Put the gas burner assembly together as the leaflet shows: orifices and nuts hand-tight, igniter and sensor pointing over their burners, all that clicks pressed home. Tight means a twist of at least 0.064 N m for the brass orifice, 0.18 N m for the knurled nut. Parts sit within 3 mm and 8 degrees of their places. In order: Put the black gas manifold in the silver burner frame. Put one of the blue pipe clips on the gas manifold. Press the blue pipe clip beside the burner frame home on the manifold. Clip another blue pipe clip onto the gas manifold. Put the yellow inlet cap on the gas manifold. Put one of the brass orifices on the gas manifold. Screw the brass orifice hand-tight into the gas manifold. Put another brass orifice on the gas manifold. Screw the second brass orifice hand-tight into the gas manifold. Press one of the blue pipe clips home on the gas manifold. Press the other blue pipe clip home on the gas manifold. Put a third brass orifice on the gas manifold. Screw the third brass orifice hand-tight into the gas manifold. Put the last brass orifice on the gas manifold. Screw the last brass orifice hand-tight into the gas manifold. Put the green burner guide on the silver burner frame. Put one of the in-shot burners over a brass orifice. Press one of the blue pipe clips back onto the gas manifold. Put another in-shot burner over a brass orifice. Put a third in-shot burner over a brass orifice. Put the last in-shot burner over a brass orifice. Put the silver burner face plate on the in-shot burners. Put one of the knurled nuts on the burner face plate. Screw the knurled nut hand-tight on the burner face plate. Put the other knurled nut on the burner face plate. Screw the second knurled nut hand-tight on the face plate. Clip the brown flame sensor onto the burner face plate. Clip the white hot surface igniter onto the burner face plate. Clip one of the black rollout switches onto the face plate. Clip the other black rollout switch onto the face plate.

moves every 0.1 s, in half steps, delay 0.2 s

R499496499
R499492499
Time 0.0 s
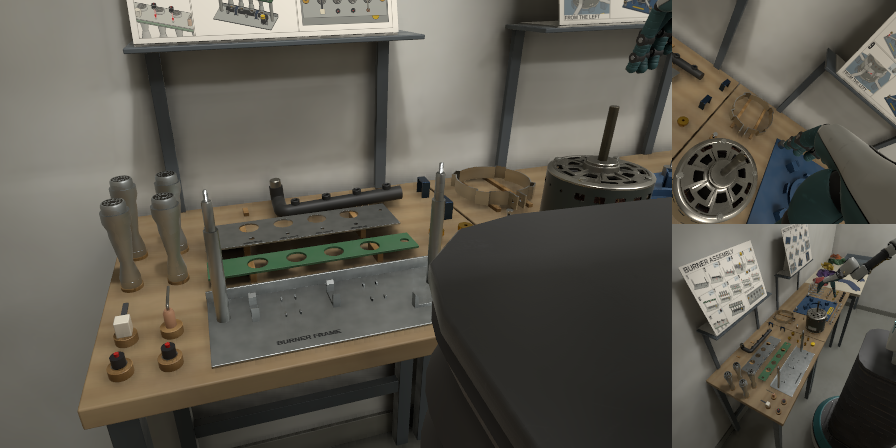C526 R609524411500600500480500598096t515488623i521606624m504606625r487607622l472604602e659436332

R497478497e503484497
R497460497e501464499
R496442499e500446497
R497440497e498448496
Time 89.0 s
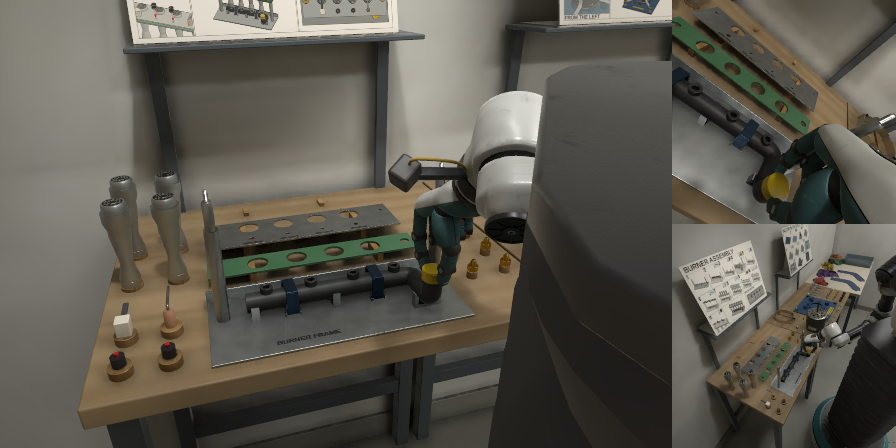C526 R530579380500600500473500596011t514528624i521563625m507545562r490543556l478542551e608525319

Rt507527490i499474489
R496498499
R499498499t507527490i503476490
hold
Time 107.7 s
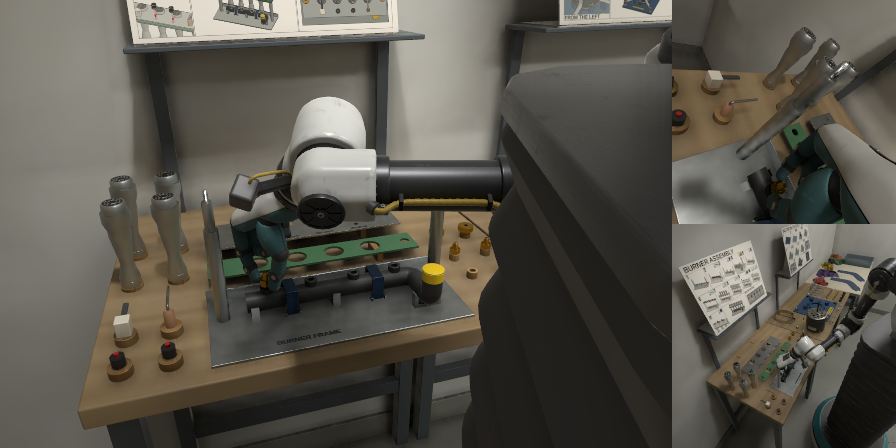C526 R475582381501600501417500555007t515531624i516562625m506544567r491539559l478539553e572532345

R498496496497400500500i499501500m500499503r500500503l500500503
R497496497500402500500m500499503r500500503
R497496497500404500500t500499500i499501500m500499503r500501503l500500503
R497496497497404500500m500500502r500501504
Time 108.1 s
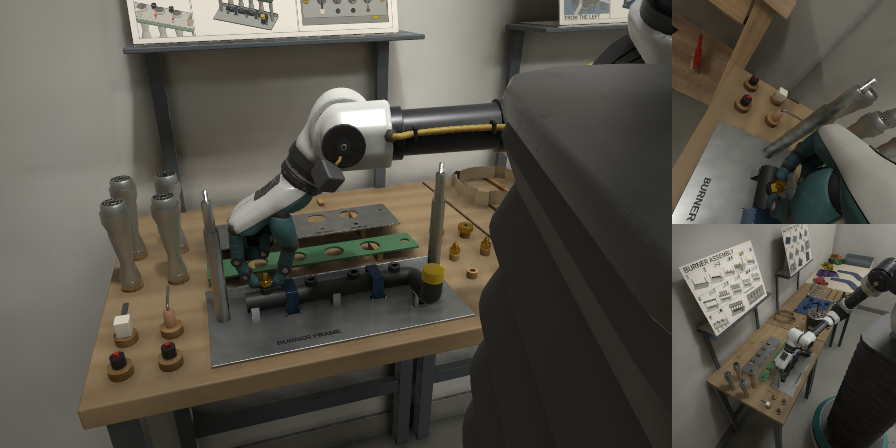C526 R475582380501600501401501488007t515531624i516563625m506543569r491539561l478539555e576522365

R500496497497402500500m500500502l500500502
R500494497497414500500t500504500i500495500m500501504r499500503l500500502
R500494497497448500500
R499496499499496499500t500504500r500500501
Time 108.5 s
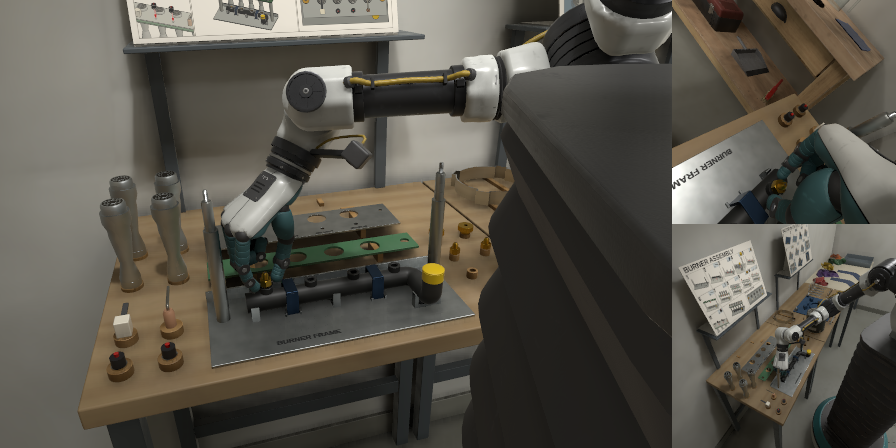C526 R475582380500600501422501438008t515530624i515563626m506543571r491540565l478539558e567516376

R499498499500546500500t500503499i500497499
R501498499500580500500t500507498i501493497m500500497r500500498l501500498
R501498499500594500500t501510497i502490496r500500497
R500498497501596501500i502490496m500500497r500500497l501501497
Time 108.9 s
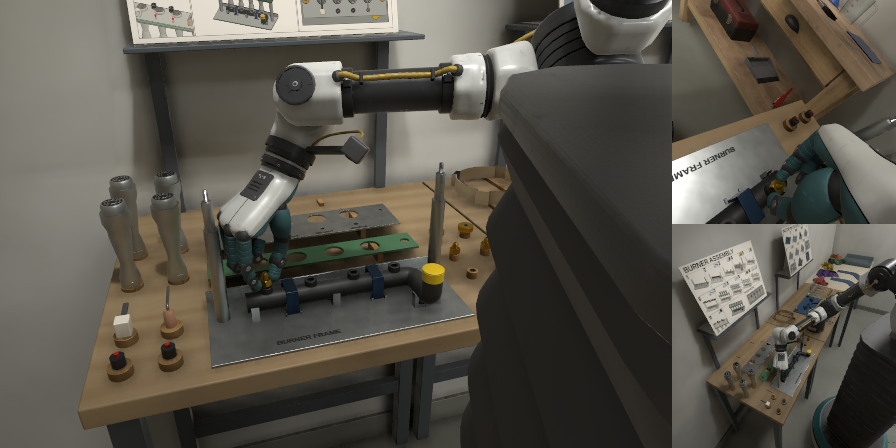C526 R475582380501600501424501435004t515532624i516560626m506543574r490540566l478539559e564516377

R498498496501596501500t503509497m500500497r500500497
R498498496501598501500t504510497i501491497m500500497r500500497l501500498
R499496499501600501500m500500497r500500497l500500498
R499496499501606501500m500500497r500500497l500500498
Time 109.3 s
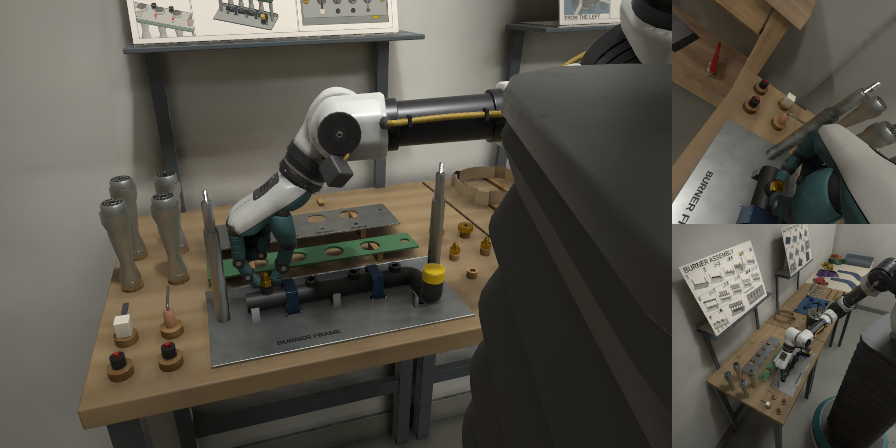C526 R475582381501600500400501493002t513533624i516558624m507544570r490540562l479540556e575520369

R499498499503612500500
R497498497503618500500m500500497r500501497l500501498
R497498497503622500500i501492498r500500498
R497496497503594500500t502505499i501496499m500500499r500500499
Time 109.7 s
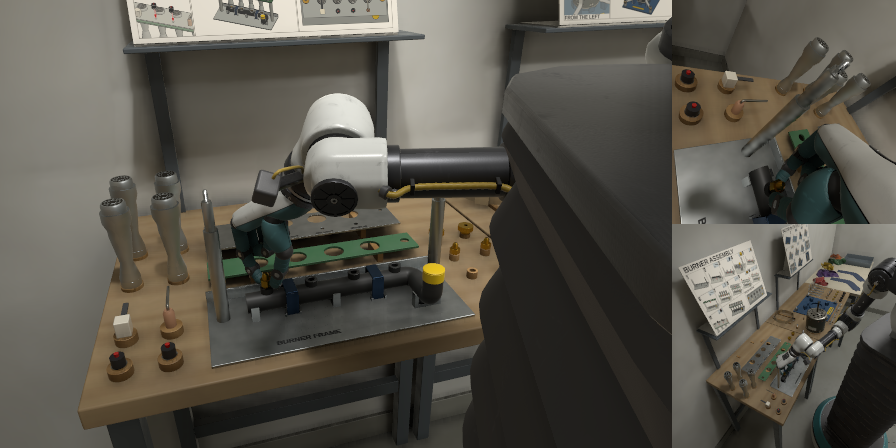C526 R476582381500600500419501559003t514533624i516558625m507544567r490540559l479540554e574530349

Rt500499500i500501500m500500502r500499502l500499501
R497496500501486499500t500498500i500502500m500500502r500500502
R499498499501430499500r500500501
R501498499500394500500
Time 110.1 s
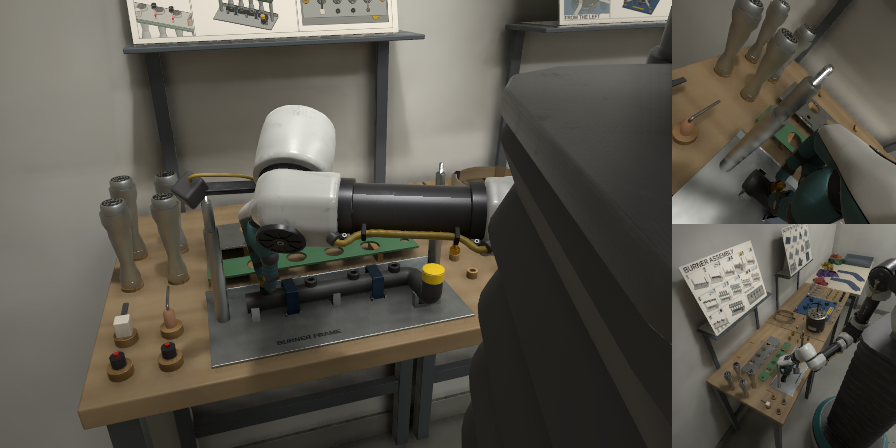C526 R475582381500600500458500591004t514532624i516559625m507544567r490540559l478540553e563535335

R500496497500380500500
R500496497500384500500
R498496496499392499500
R498496496499398499500m500500501r500500501l500500501
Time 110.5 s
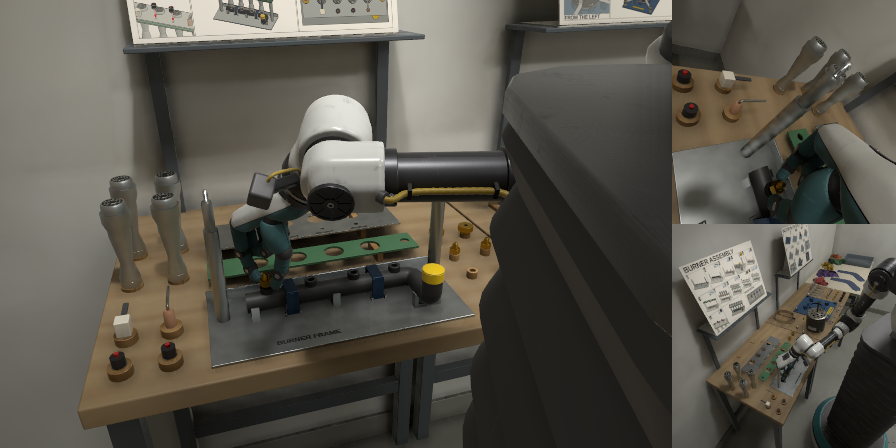C526 R475582381500600501411500545006t514531624i516561625m507544567r491540559l478540553e573530348

R497496497497402500500
R497496497497402500500
R499496499497404500500
R500496497497402500500
